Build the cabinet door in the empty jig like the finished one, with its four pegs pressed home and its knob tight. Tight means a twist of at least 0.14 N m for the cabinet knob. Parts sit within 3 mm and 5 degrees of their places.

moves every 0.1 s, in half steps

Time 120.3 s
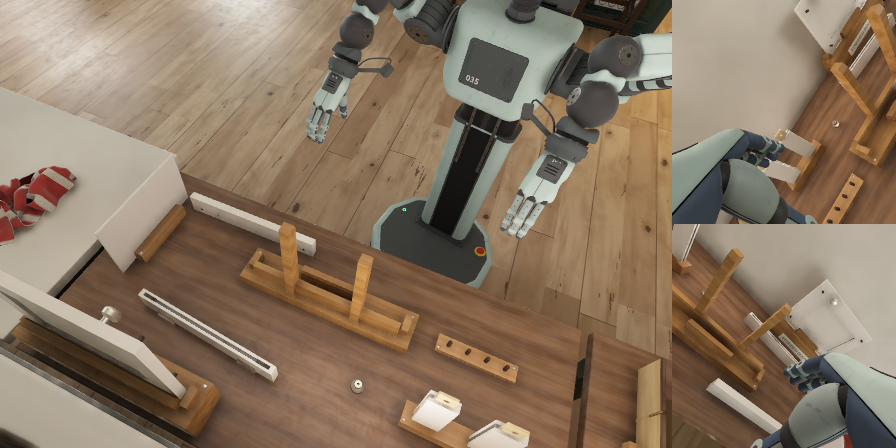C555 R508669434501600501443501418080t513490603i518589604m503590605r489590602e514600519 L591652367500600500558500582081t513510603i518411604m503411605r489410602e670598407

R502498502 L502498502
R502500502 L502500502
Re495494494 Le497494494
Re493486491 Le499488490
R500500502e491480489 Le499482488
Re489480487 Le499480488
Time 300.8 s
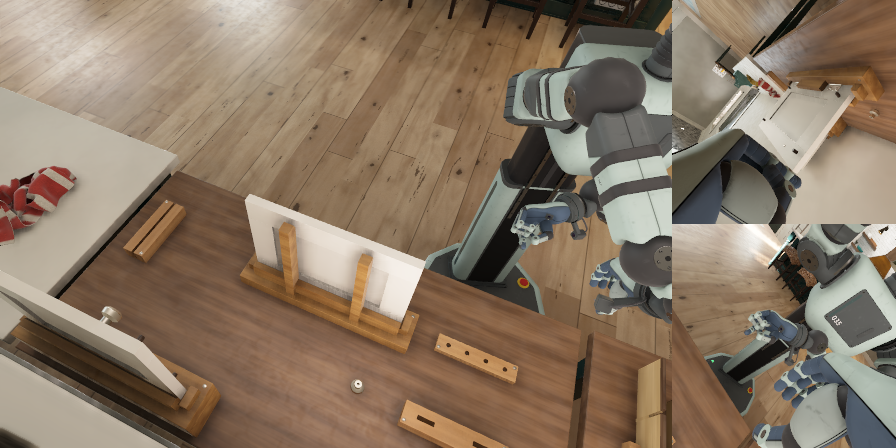C555 R619661329499600501525499597037t512515604i518564606m504564605r490564602e597591370 L607685370449509414584485449000t518463567i515461604m505463562r492467556e705678357

hold
hold
hold
hold
hold
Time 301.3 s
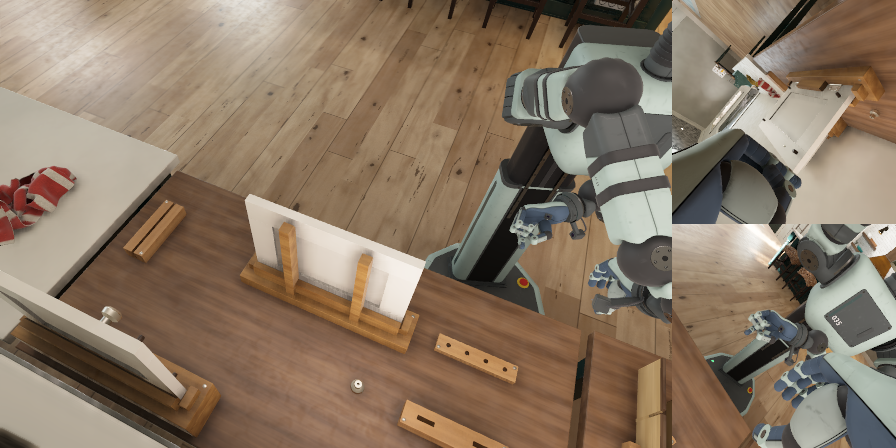C555 R619661329499600501525499597037t512515604i518564606m504564605r490564602e596591370 L607685370449509414584485449000t518463567i515461604m505463562r492467556e705678357

hold
hold
Rt500498500i500503500m500501500
Rt500492501i500510501m500506501r500493498
Rt500483501i501516501m501515501r501479485
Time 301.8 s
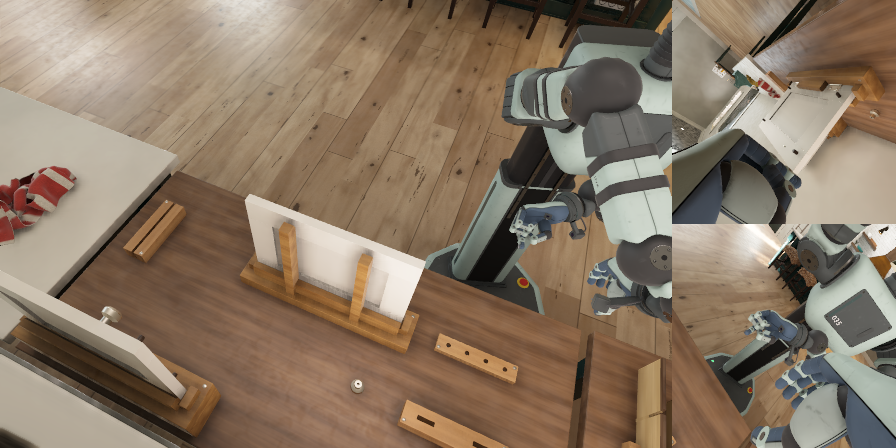C555 R619661329499600501525499597042t512512604i518568606m504566605r490563602e596591370 L607685370449509414584485449000t518463567i515461604m505463562r492467556e705678357

Rt500479499i502520499m501521500r502470465
Rt501483498m501519499r501479460
Ri501509498r501491470
hold
hold
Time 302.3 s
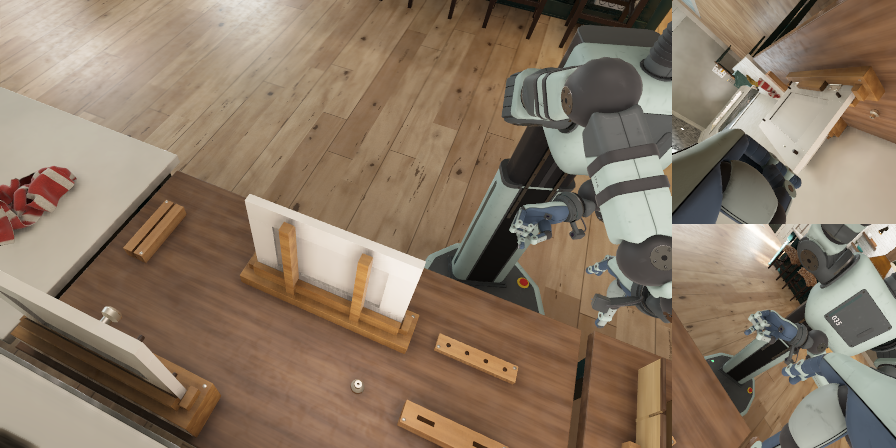C555 R619661329499600501525499597080t513490603i520588605m505589605r491533557e597591370 L607685370449509414584485449000t518463567i515461604m505463562r492467556e705678357

Rr500500498
Rr500501499
R498502504500504502500t500507501i500497501m500497500
R492506505502516504500t500511501i500493500m500494500
R485512506503530506500t500513501i500491500m501491500
R475520509505546509500t499512500i500490499m501490500
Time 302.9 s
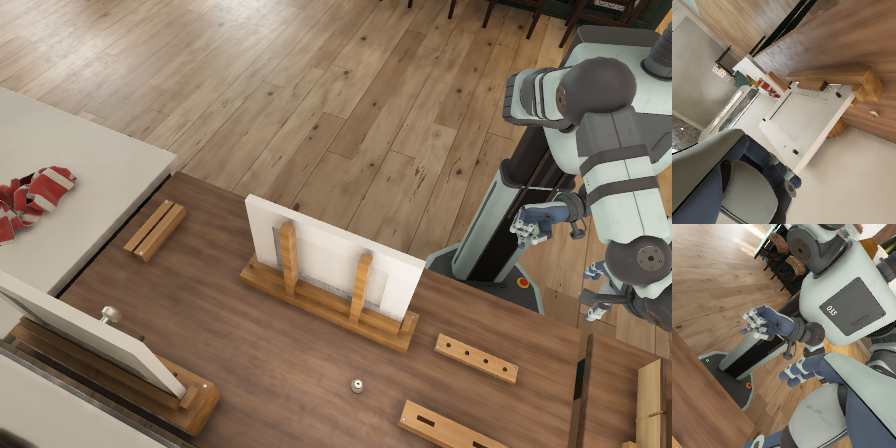C555 R616663330496600503540499592066t513502605i520579605m505582605r491534556e595591370 L607685370449509414584485449000t518463567i515461604m505463562r492467556e705678357

R467526512506556513500t499505500i500491500m500489500
R463530512504564516500t500506500i500494500m500489500
R461530512502566516500t500504500i500494500m500495500
R461530510500566516500t500504500m500495500
R463532510500566518500t500509499i500496500m500496499r500500499
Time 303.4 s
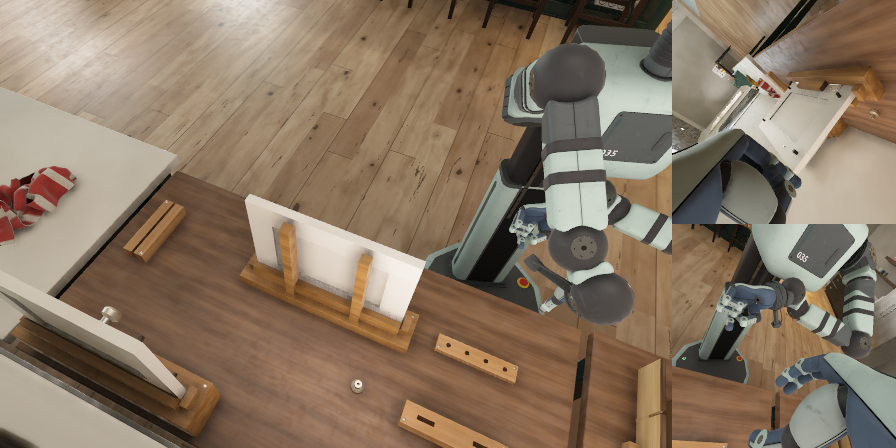C555 R606672333486598512584506554048t513509604i520569605m505570605r491534556e586590375 L607685370449509414584485449000t518463567i515461604m505463562r492467556e705678357

R465532508498566520500t500501500i500499500m500499500r500499500
R464532506496566521500m500499500r500499500
R466532504494566521500
R466532502492566521500
R468530500491564523500r500501500e484492518
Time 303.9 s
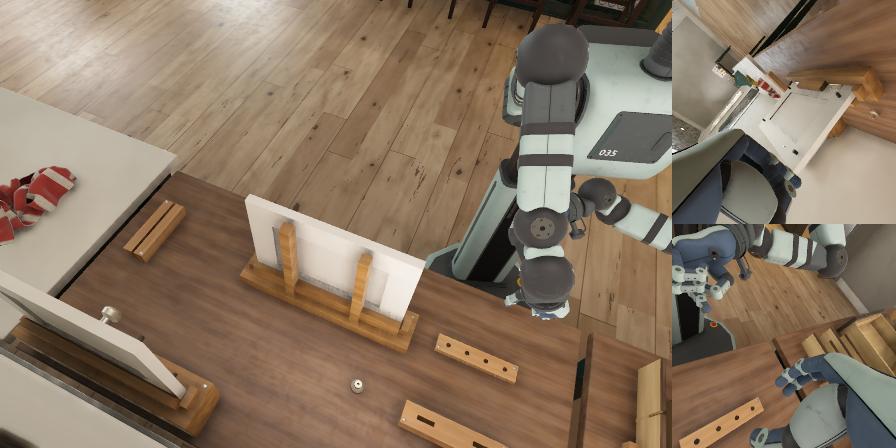C555 R595681334477595520597525495045t512510604i520569605m505569605r491533555e581586381 L607685370449509414584485449000t518463567i515461604m505463562r492467556e705678357

R468532498491564523500e488494515
R469532493489564523500e495496509
R469532489487564524500
R470532487485562524500
R470532485484562522500
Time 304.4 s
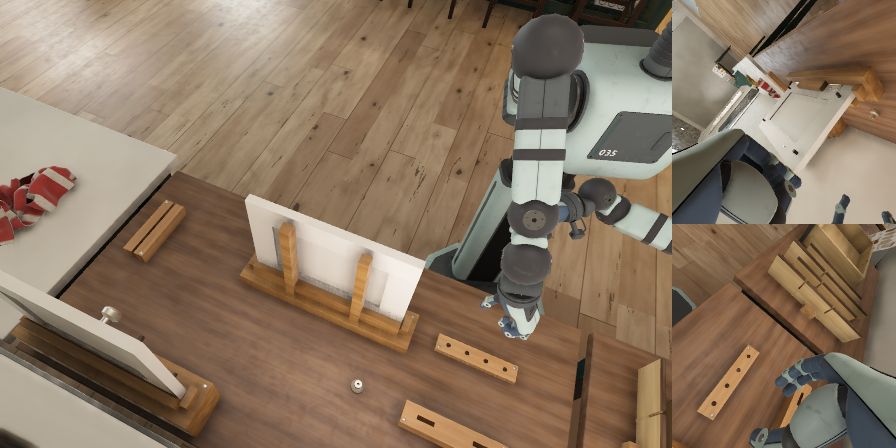C555 R586690331470592526570540441046t512510604i520569605m505568605r491534555e579585383 L607685370449509414584485449000t518463567i515461604m505463562r492467556e705678357

R468532483482562522500
R468534479481562524500
R465536478480562522500
R463536474478562521500
R459536472476562521500
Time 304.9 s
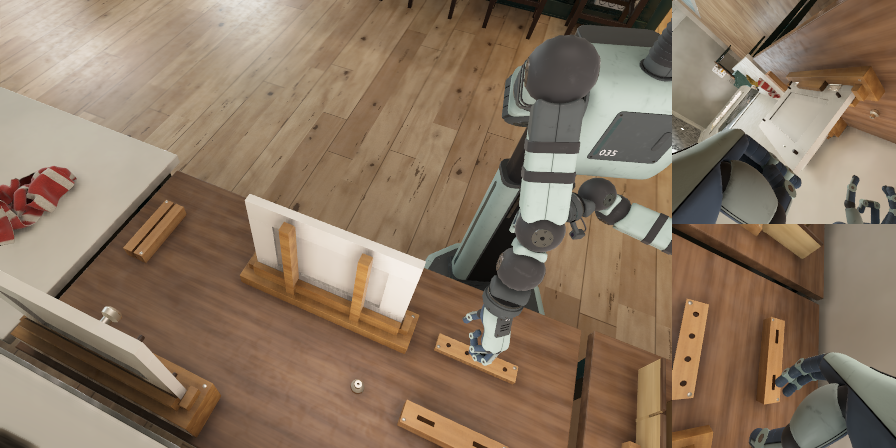C555 R577699326467590528523537410046t512510604i520569605m505568605r491534555e584588377 L607685370449509414584485449000t518463567i515461604m505463562r492467556e705678357

R455538473476564521500
R449540474474564517500
R441544474474562515500
R431548478473562513500
R421550481471562509500
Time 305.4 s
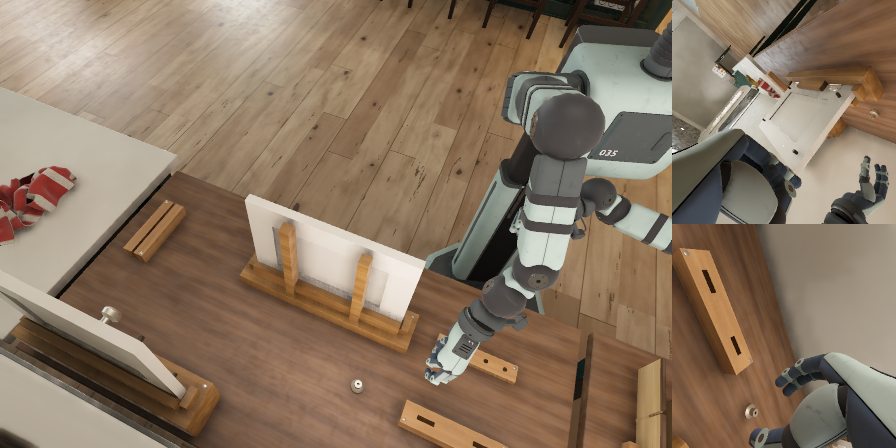C555 R560712318470592526458512410046t512510604i520569605m505568605r491534555e588602365 L607685370449509414584485449000t518463567i515461604m505463562r492467556e705678357

R412554488470562505500
R403558493470562503500
R397560499470562497500
R398562505469560491500
R403562513470558487500
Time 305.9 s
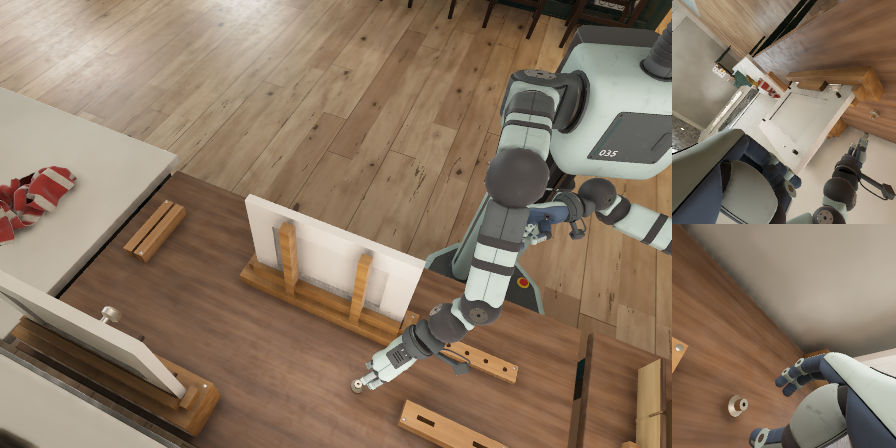C555 R533729317484598514416494446046t512510604i520569605m505568605r491534555e578623360 L607685370449509414584485449000t518463567i515461604m505463562r492467556e705678357

R417558515472554483500
R443552514475548479500
R469544510480536482500
R489538505489518491500
R500530502
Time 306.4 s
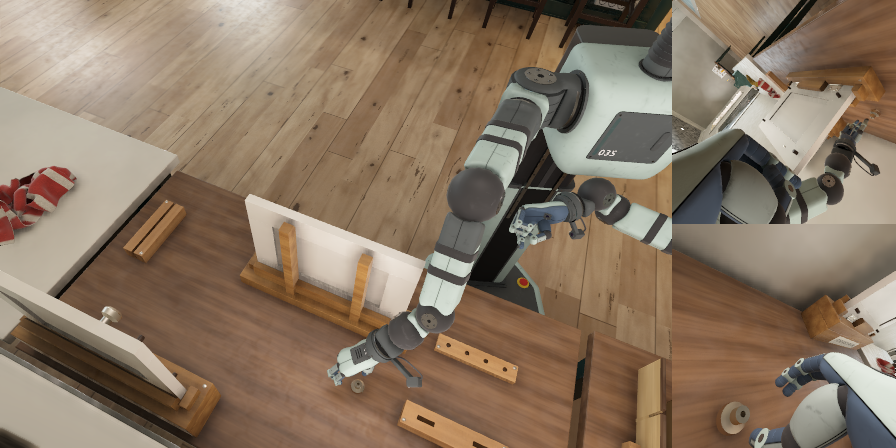C555 R522741319499600501403499476046t512510604i520569605m505568605r491534555e568638364 L606685370449509414584485449000t518463567i515461604m505463562r492467556e705678357

R504516502
R504502502500500500500
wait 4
R502496502
hold
hold
hold
Lt500499504i499494502m500500502
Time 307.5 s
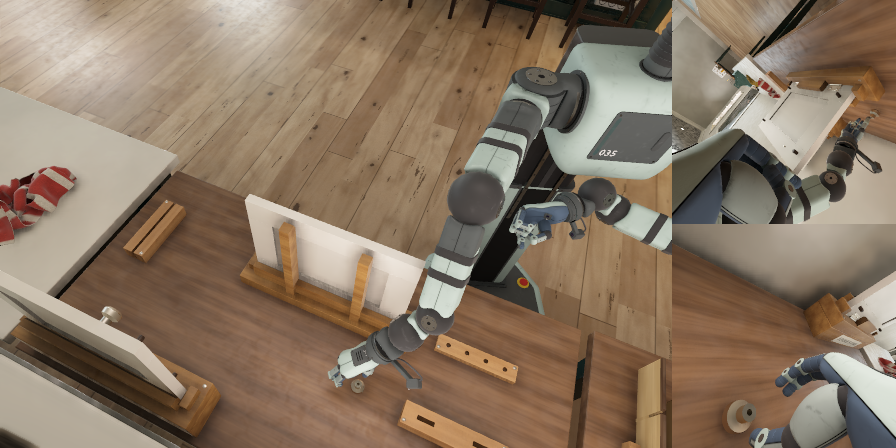C555 R523743318500600500403500476046t512510604i520569605m505568605r491534555e569641363 L607685370449509414584485449000t518463567i515461604m505463562r492467556e705678357

Lt499504521i499479504m499498515
Lt497523535i500463503m499482534
Lt495543531i504463500m500462538
Lt496541516i505470497m501454527
Lt498528501i504482496m501466510
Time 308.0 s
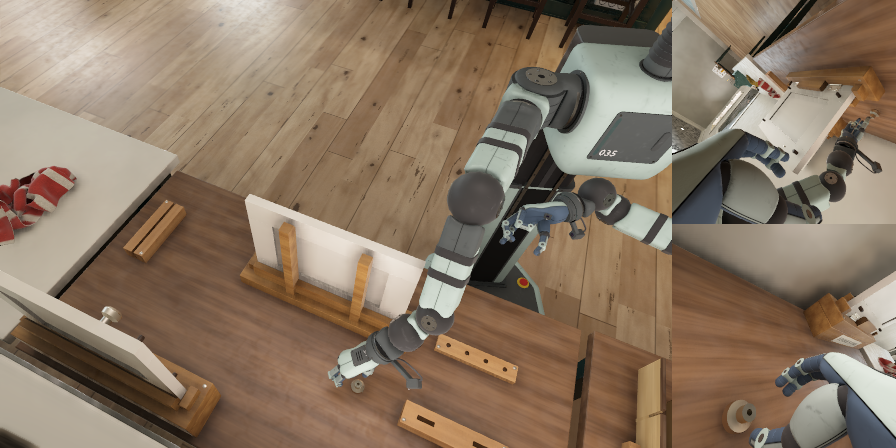C555 R523743318500600500403500476046t512510604i520569605m505568605r491534555e569641363 L607685370449509414584485449061t513499606i517420607m505431605r492467556e705678357

Li503491497m501480500
Lm500491499
hold
Lt500501500
hold
hold
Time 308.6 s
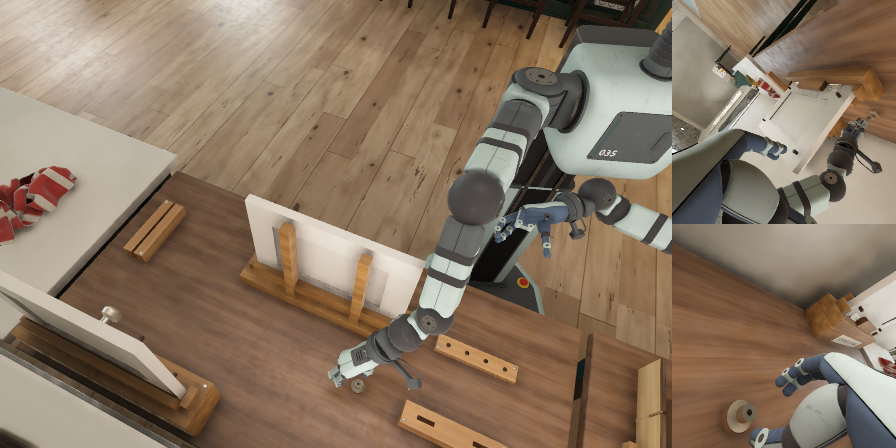C555 R523743318500600500403500476046t512510604i520569605m505568605r491534555e569641363 L607685370449509414584485449081t513511603i519414605m505410606r492467556e705678357

R512498497
R519502494500498500500
R521510492
R515518494
R510522497
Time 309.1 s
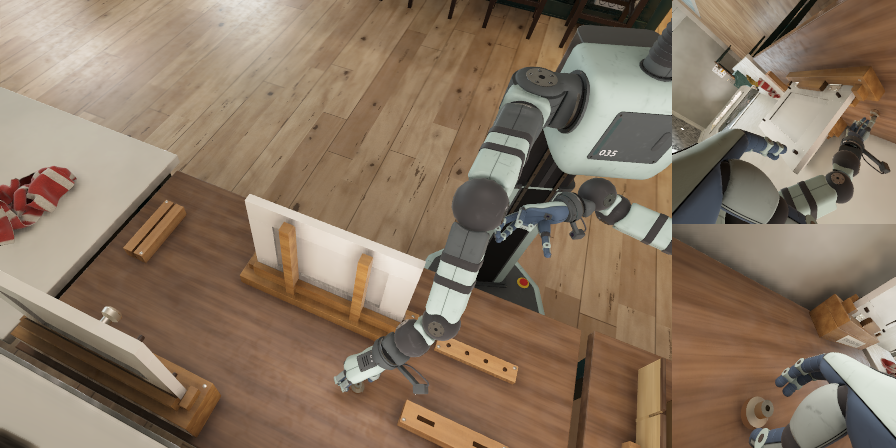C555 R526746316500600501403500476046t512510604i520569605m505568605r491534555e571643362 L607685370449509414584485449081t513510603i519414605m505410606r492467556e705678357

R504524502
R502522504
R502518504
R502510502
hold
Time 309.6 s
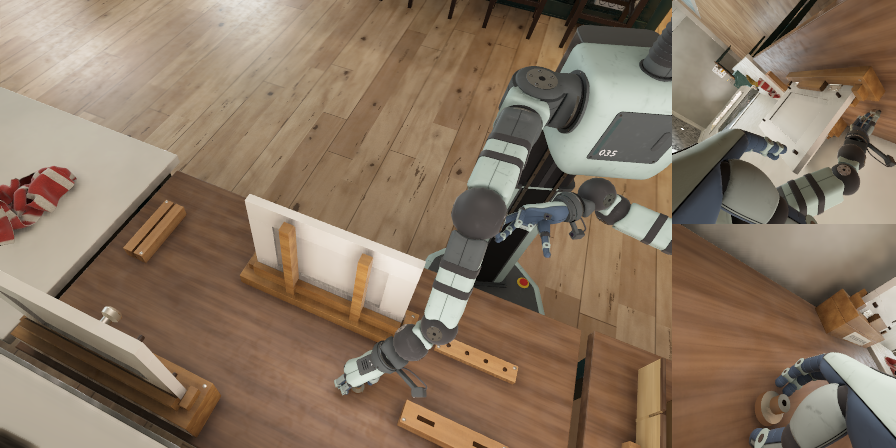C555 R526751316500600501403500476046t512510604i520569605m505568605r491534555e572649362 L607685370449509414584485449081t513510603i519414605m505410606r492467556e705678357

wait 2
Rt500504500i500496500m500497500
Rt500505500i500495500m500495500
Rt500505500i500495500m500495500
Rt500504500i500495500m500495500
Rt500504500i500495500m500495500
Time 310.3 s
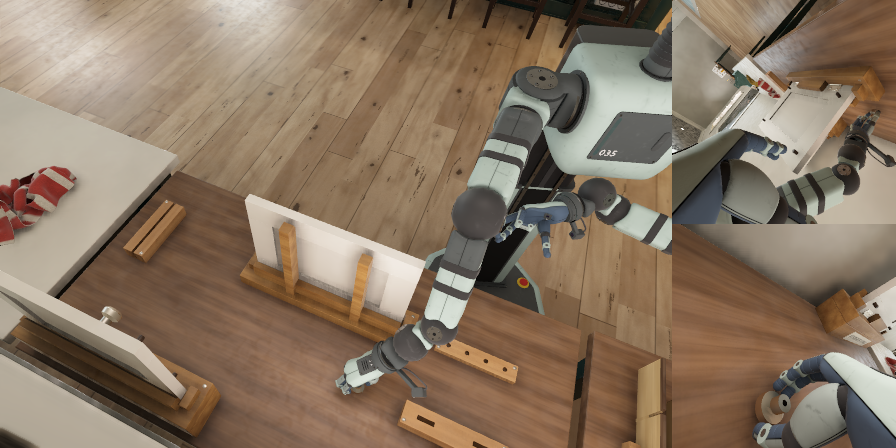C555 R526751316500600501403500476034t513516604i520562605m505562605r491534555e572649362 L607685370449509414584485449081t513510603i519414605m505410606r492467556e705678357

Rt500504500i500496500m500495500
Rt500504500i500495500m500495500
Rt500504500i500496500m500495500
Rt500499500i500495500m500495500
Rt500504499i500499499m500499499
Rt501513497i499496499m500497498r500500498
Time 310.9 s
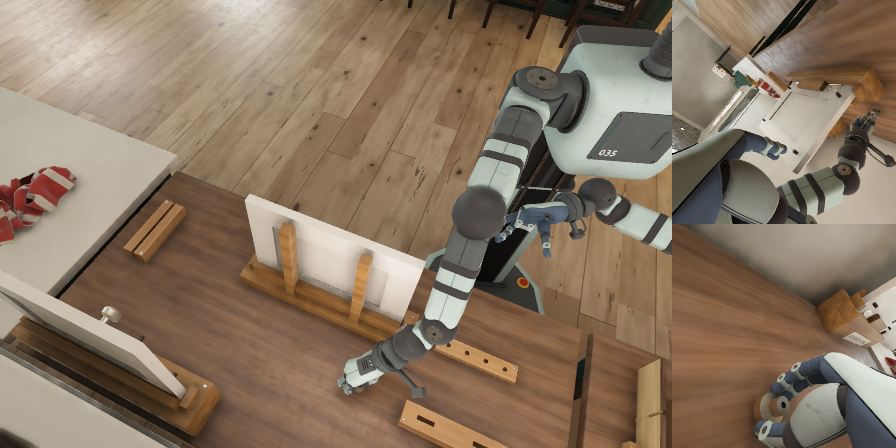C555 R526751316500600500403500476026t512517605i520557605m505556605r491534555e572649362 L607685370449509414584485449081t513510603i519414605m505410606r492467556e705678357

Rt502521494i499494498m500494497
Rt502520494i499491498m500492497r500500497
Ri499490498m499491497
R502494502i499489497m499490497r500500498
R502478502r500500498
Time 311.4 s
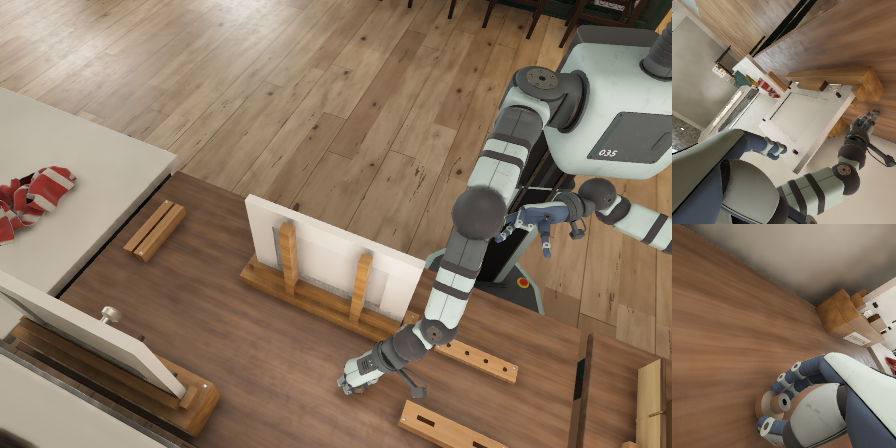C555 R526751316500600501403500476023t513521604i520558605m505557605r491534552e572649362 L607685370449509414584485449081t513510603i519414605m505410606r492467556e705678357

R504460502r500500498
R514444502506498495500
R531436505511496489500i498490497r500501498
R565438507514496480500
R596444511515494474500
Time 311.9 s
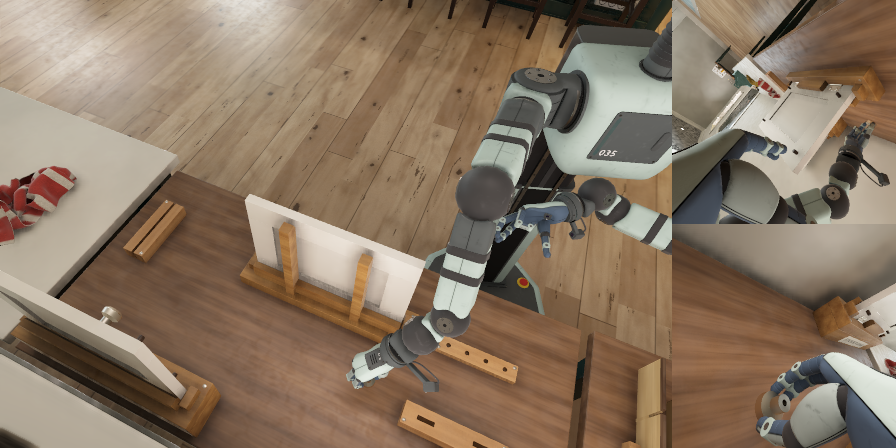C555 R533738317508599507404509474023t513521604i520557605m505556605r491535549e571634362 L607685370449509414584485449081t513510603i519414605m505410606r492467556e705678357

R614448515513492472500r500501498
R617452517511492471500
R619456519509492469500
R617456521506490467500e490456519
R615456523504490465500
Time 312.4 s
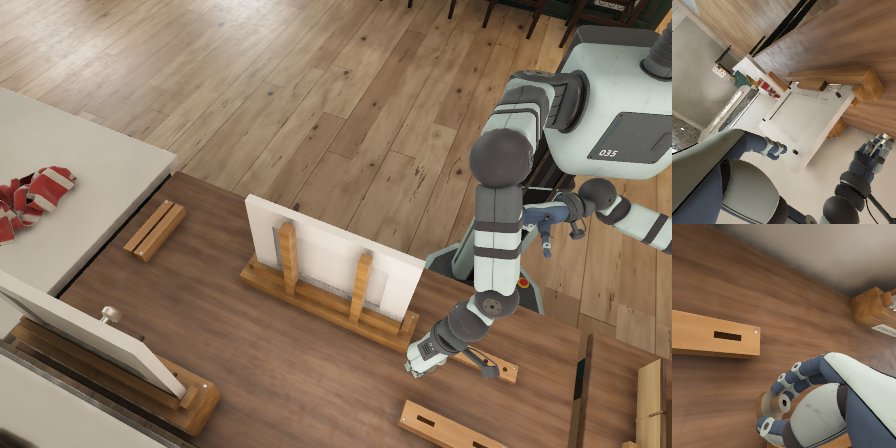C555 R565726321533593517413537469023t513521604i520557605m504556605r491536547e571617366 L607685370449509414584485449081t513510603i519414605m505410606r492467556e705678357

R614454526502488466500
R614452528500488464500
R614452528500486462500
R612452528500484462500
R612450530498484460500
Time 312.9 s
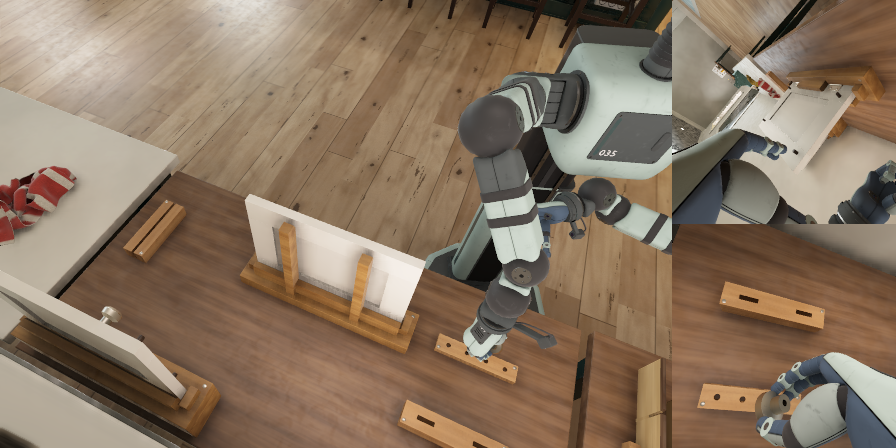C555 R596713328560577523434563459023t513521604i520557605m504556605r491536547e566609373 L607685370449509414584485448081t513510603i519414605m505410606r492467556e705678357

R612448530496484460500t500518495
R612448532494482460500
R612448532492480461500
R610450530490480463500
R600456527490482467500
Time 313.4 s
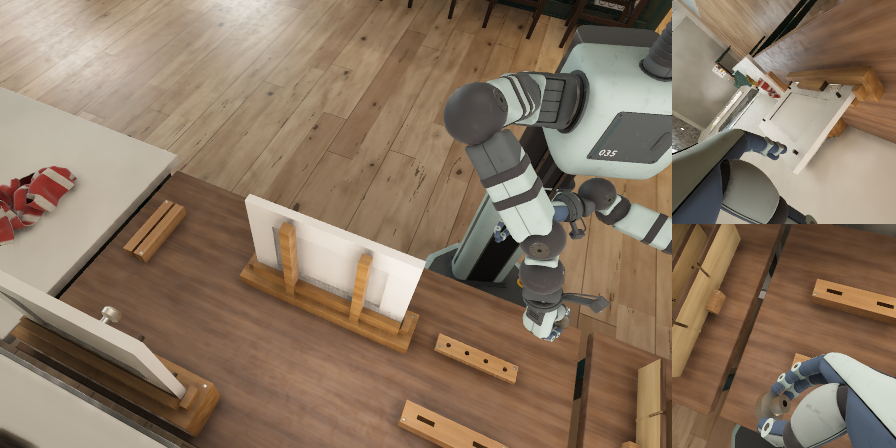C555 R626699336579554530468578446023t512521604i520557605m504556605r491536547e561608377 L607685370449509414584485449081t513510603i519414605m505410606r492467556e705678357

R585462523493484473500
R562472515494488481500
R542482511494492487500
R521492508
hold
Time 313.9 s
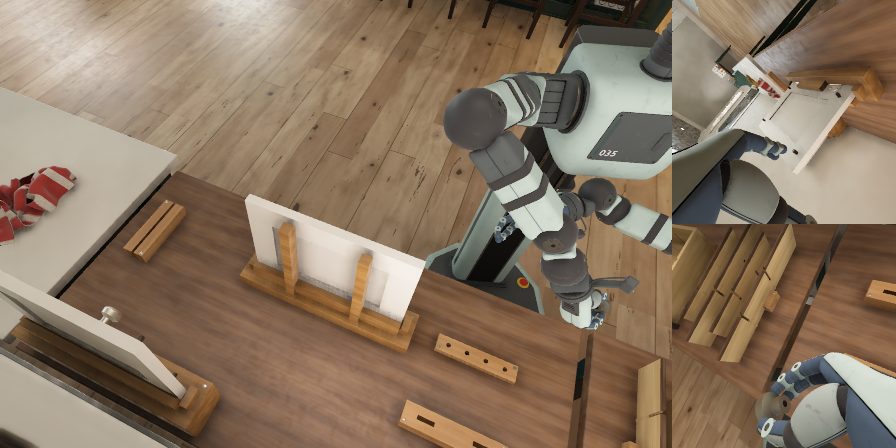C555 R640692339583542536486579440023t512521604i520557605m504556605r491536547e561610376 L607685370449509414584485449081t513510603i519414605m505410606r492467556e705678357

R502498502
hold
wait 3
R500500502e496508498
hold
R502500502
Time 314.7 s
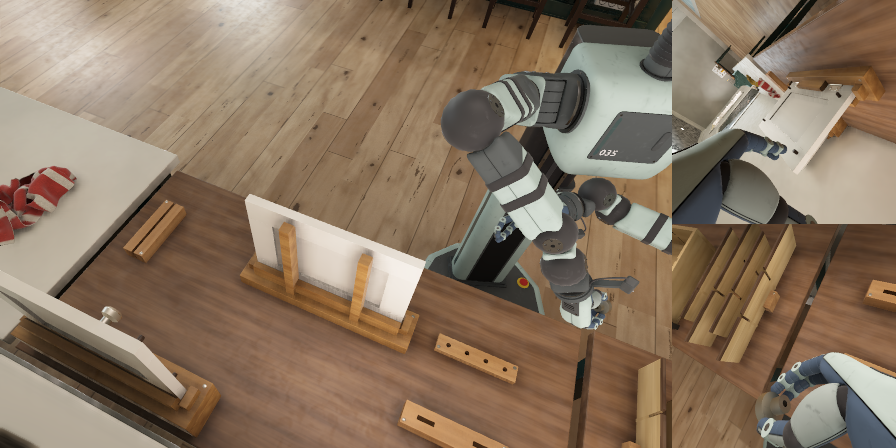C555 R640693339583542536486579440023t512521604i520557605m504556605r491536547e560610376 L607685370449509414584485449081t513510603i519414605m505410606r492467556e705678357

Rt502519495
hold
B499499500
B497494499
R500498504 B494488498
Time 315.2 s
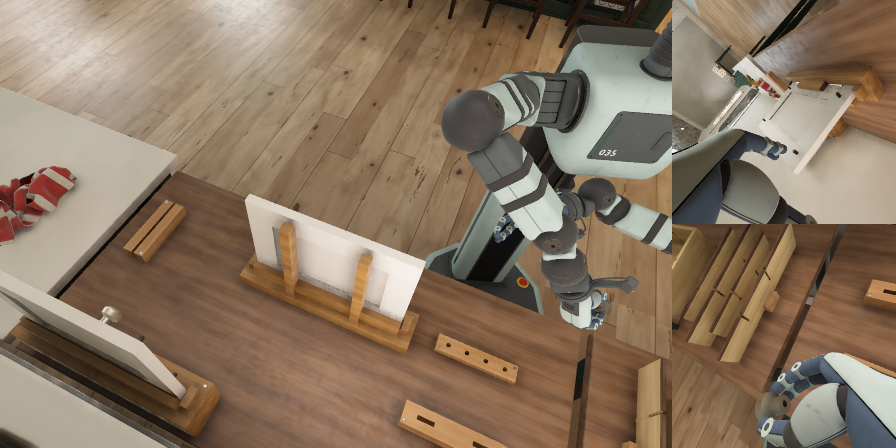C555 R640693339583542536485579440023t512521604i520557605m504556605r491536547e559610377 L606685370449509414584485448081t513510603i519414605m505410606r492467556e704678358

B491482497
B487476496
B484470495
B481464494
B479459493
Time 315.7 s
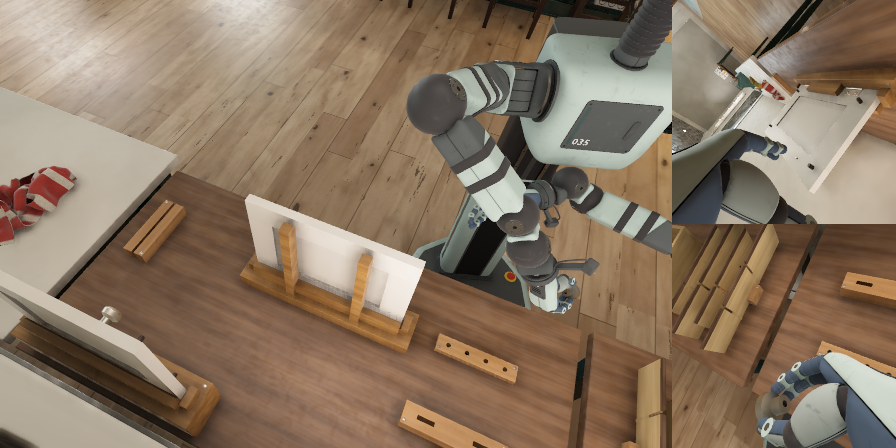C555 R625693348584542534485579440023t512521604i520557605m504556605r491536547e545610387 L592684380448509415583485447081t513510603i519414605m505410606r492467556e689678365

B476455492
B474451491
B472447490
B470443490
B468440490
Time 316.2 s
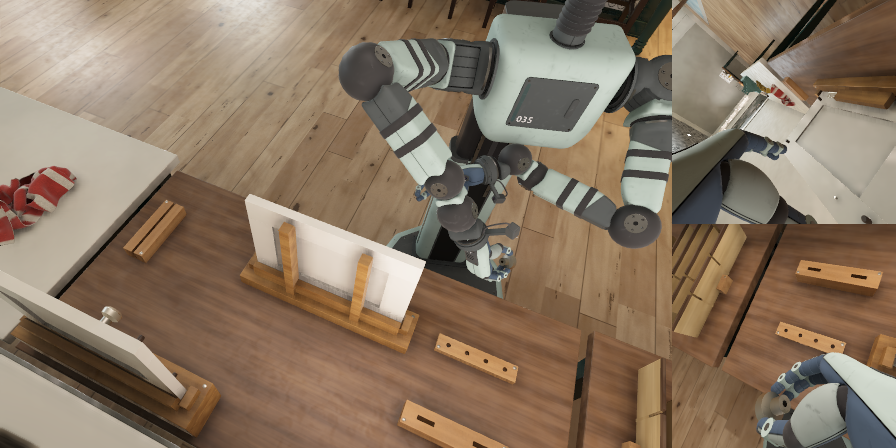C555 R596693366585542531483579441023t512521604i520557605m504556605r491536547e518610407 L564685398445509417582485444081t513510603i519414605m505410606r492467556e661678380

B467438489
B466437488
B466436488
B465435489
B465434489
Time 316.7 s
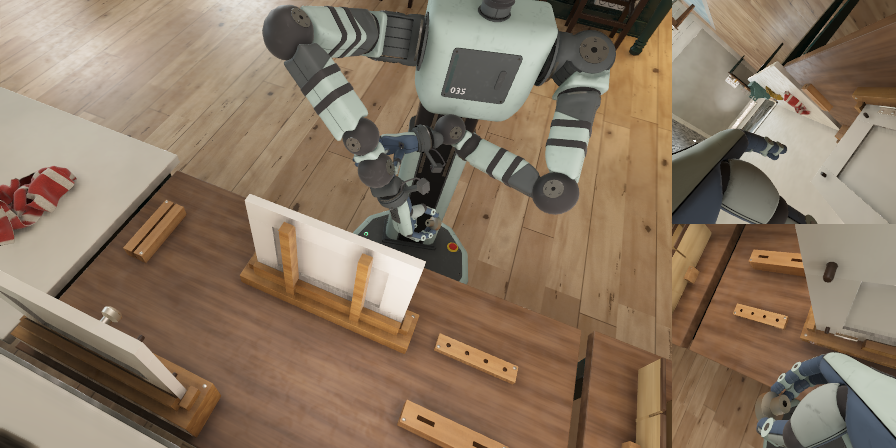C555 R560693389586542528480579441023t512521604i520557605m504556605r491536547e484610434 L530685423442509419579485441081t513510603i519414605m505410606r492467556e626678401

B466435489
B467437489
Rt503519495m501491496 B468439489
B469441489
B470444490
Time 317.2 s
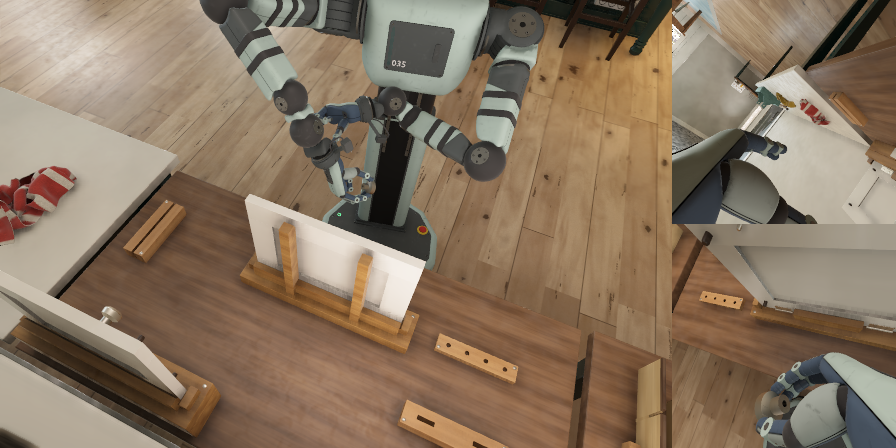C555 R526693414587542524478579442023t513521604i520557605m505556605r491536547e452610461 L497685449438509422577485438081t513510603i519414605m505410606r492467556e593678423

B472448491
Rt502516496i498491498m500492497 B474452492
Rt501513496i498493498m500494497 B477456492
Rt501514496i499492498 B480461493
Rt501516496i499491498m499492497 B482466494
